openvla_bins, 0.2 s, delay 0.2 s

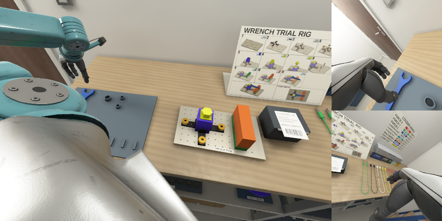R 548 96 146, 0 64 77, 76 -49 41, 96, tips 15 -12 123, 21 106 124, 4 106 125. L -340 -133 598, -3 63 78, 87 40 -29, 50, tips 15 -15 125, 24 -80 126, 6 -79 126. Base. Head 50 50. Camera 518, 0 -65 -76

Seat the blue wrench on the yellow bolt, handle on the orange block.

128 128 128 128 128 128 255 128 128 128 128 128 128 128 128 128 118 150 152 128 117 114 133 128 128 128 128 128 128 128 128 128 128 128 128 128 128
